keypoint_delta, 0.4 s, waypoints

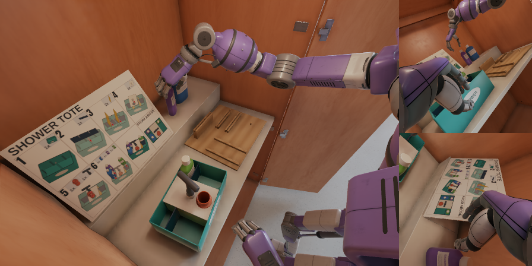R -131 400 584, -32 89 33, -73 -1 -68, 48, tips 15 15 124, 21 78 126, 4 78 125, -12 79 122. L 92 571 138, -24 81 54, 33 59 -74, 22, tips 15 -28 124, 21 -66 125, 4 -65 125, -13 -66 122. Base. Camera 697, -5 74 67, 100 7 0

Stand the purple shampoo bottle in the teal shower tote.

R479478571511503500502503497t500500500i500500500m500500500r500500500 L500500500498497503501503497t500500500i500500500m500500500 B500500500
